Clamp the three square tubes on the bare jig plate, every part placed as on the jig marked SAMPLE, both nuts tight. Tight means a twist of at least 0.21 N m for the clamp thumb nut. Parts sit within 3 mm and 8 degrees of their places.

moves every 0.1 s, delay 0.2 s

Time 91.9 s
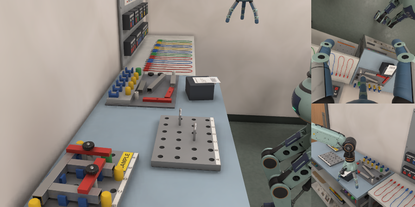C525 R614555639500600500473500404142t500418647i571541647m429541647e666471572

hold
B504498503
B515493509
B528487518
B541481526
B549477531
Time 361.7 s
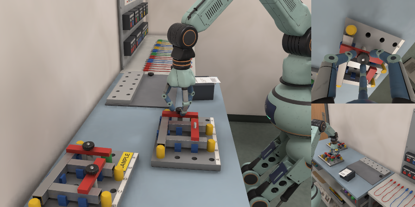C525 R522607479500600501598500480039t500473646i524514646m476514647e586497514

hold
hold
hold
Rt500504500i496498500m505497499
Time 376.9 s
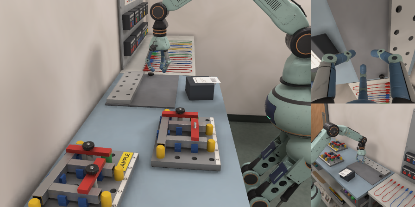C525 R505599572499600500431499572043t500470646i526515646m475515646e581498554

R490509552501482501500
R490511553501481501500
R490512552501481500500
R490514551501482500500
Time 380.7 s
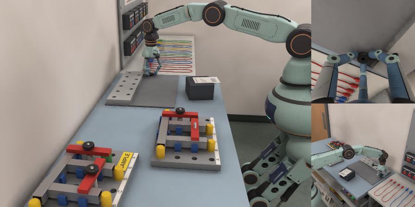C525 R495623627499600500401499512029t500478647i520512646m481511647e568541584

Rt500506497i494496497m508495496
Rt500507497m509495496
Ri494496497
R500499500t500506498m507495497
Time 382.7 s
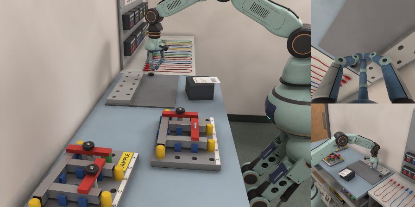C525 R499608605499600500401499485005t500490647i509505647m492505647e574514571

R499501504t500483500i518510500m482511500
R498501508500499500500t500481500m483510500
R498502514500498500500
R497504521500498500500i504503500
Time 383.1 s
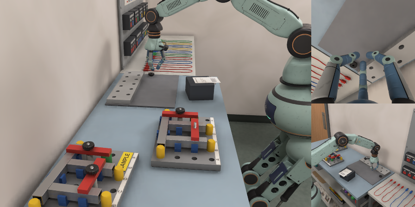C525 R499609606499600500401499485027t500479647i519510647m482511647e574515571

R495507527500498500500
R493509531500497500500
R494512531500497500500
R495513527500498500500
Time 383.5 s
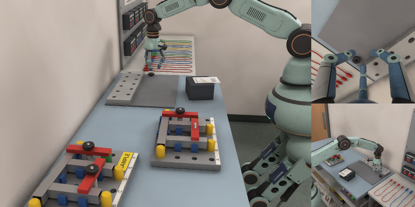C525 R498610616499600500402499482042t500471647i525515647m475515647e572521576

R496513520500498500500
R497512512
R499509506
R499506502501500501500
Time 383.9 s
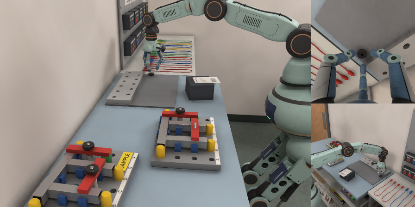C525 R496616626500600499402500479043t500471647i525515647m475515647e570535583

hold
R500501500
hold
hold
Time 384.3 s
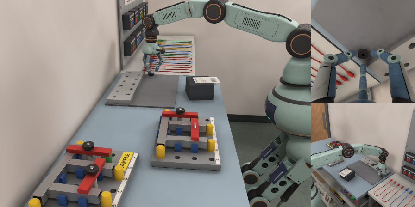C525 R495618627499600500402499479043t500471647i525515647m475515647e569538584

hold
R500503499
R500506499
R500508500
R500508500
R500508500
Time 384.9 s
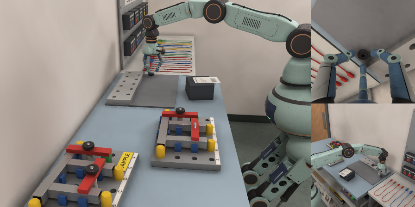C525 R495619627499600500402499479043t500471647i525515647m475515647e569538583

R500506500
R500504500
R500502500
hold
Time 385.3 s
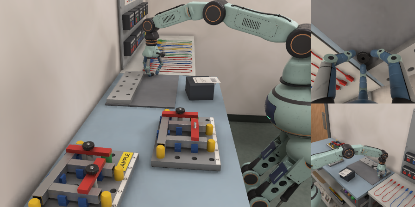C525 R495623627499600500402499479043t500471647i525515647m475515647e569539584

hold
Rt500506500i495497500m505497500
hold
Rt500506500i495497500m505497500
Rt500506500i495497500m505497500
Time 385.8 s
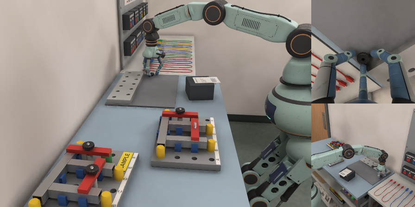C525 R495623627499600500402499479040t500472647i525514647m476514647e569540584

Rt500506500i495497500m505497500
Rt500502499i498499499m502499499
R500501500t500504498i494497497m506496497
Rt500508496i490494495m510494495
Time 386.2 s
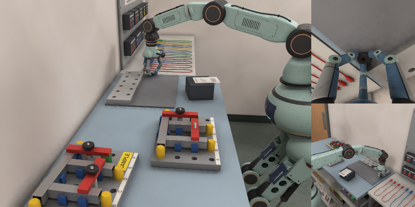C525 R495623627499600500402499479029t500478647i520511647m480512647e569540584

R500500500t500510496i488493494m512493494
R500498500
R500495500
R500491499
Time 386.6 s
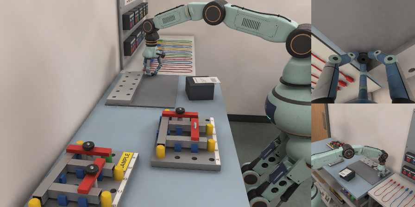C525 R495623627499600500402499479027t500479647i518511647m481511647e569540584

R501488498500499500500
R502485492500497500500
R503483485500495499500
R505482476500492499500
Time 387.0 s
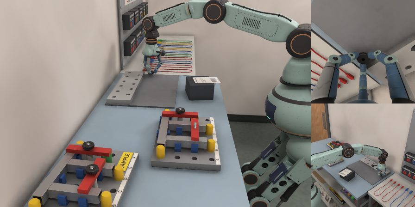C525 R496620626499600500402499478026t500479647i518511646m481511647e569537583

R507482468499488500500
R509483459499485500500
R511483452500483500500
R511486449500483500500
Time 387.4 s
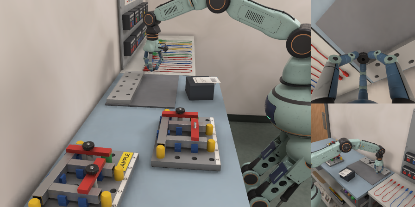C525 R498613617499600500406499466026t500479647i518511646m481511647e571524577

R511488448500482499500
R511489448500482499500
R511490449499482499500
R511491448499482499500
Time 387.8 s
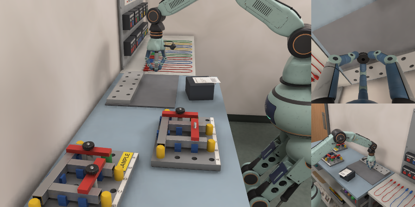C525 R502606595499600500418499443026t500479647i518511646m481511647e576508565

R511493448499482500500
R511493446499481500500
R511493447500481499500
R511494447500482499500
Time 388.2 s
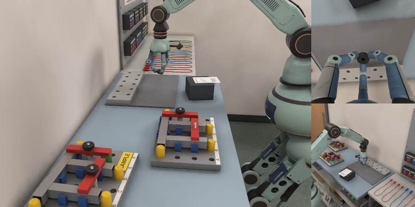C525 R507603572499600500436499423026t500479647i518511646m481511647e581498554

R511495448499482500500
R511496448499482500500
R511496447499481500500t500509496i490493495
R511496447500481499500
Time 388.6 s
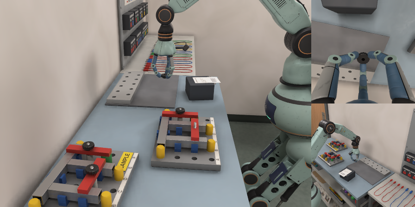C525 R512600549500600500460500408026t500479647i518511646m481511647e586492544

R511496447500482499500
R512497447499482500500
R511498448499482500500
R511498447499481500500
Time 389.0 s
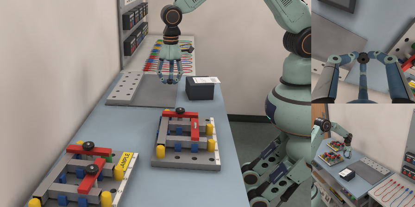C525 R516598526500600500488500401026t500479647i518511646m481511647e589489535

R511498447499481500500
R512498447499482500500
R511499448500482499500
R511500448500482499500
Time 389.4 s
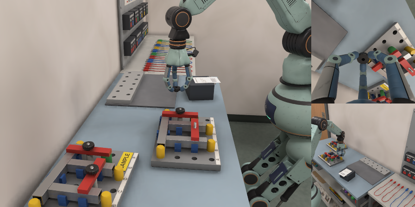C525 R521597503500600500516500401026t500479647i518511646m481511647e591489526

R511500446499481500500
R511501448499482500500
R511501448499482500500
R510503453499483500500
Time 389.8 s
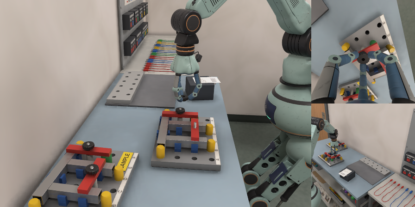C525 R526597480501600500542500409026t500479647i518511646m481511647e591491517

R509503459499486500500
R507504469499489500500
R505505478499492500500
R503505487500495500500
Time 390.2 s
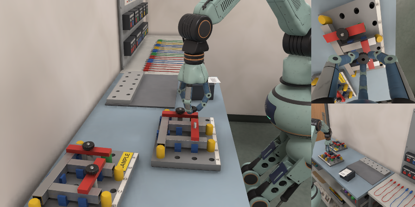C525 R530598459501600500563500422026t500479647i518511646m481511647e591496506

R501504494500498500500
R500503498
hold
hold
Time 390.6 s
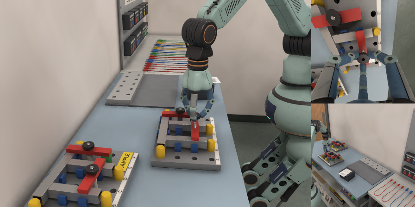C525 R532600452501600500569499428026t500479647i518511646m481511647e590498502

R500500500
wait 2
R500502500
R500505501
R500506501
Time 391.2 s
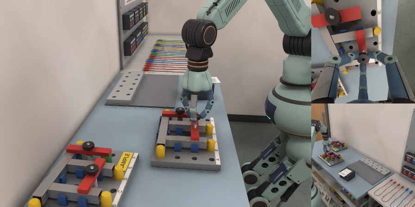C525 R532601452501600500569499428026t500479647i518511646m481511647e590499502

R500505500
R500505500
R501506500
R500506500
